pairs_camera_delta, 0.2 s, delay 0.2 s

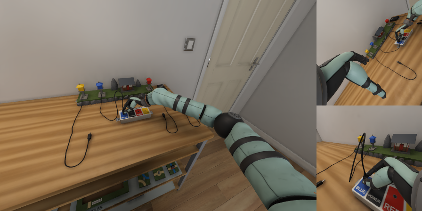R -173 29 542, -68 73 3, -54 -53 65, 0, tips 12 31 104, 13 50 107, 6 38 53. L -353 -37 173, -6 80 60, 10 60 -79, 81, tips 13 10 103, 18 -89 104, 3 -90 105. Base. Camera 407, 6 -80 -60

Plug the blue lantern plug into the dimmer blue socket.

R: position x=+1 y=+1 z=+1 grip=+6 thumb thumb_x=+0 thumb_y=-5 thumb_z=+0 index index_x=+0 index_y=+5 index_z=+0 middle middle_x=+0 middle_y=+0 middle_z=+0 | L: position x=+0 y=+0 z=+0 | base forward=+0 left=+0 turn_left=+0.0
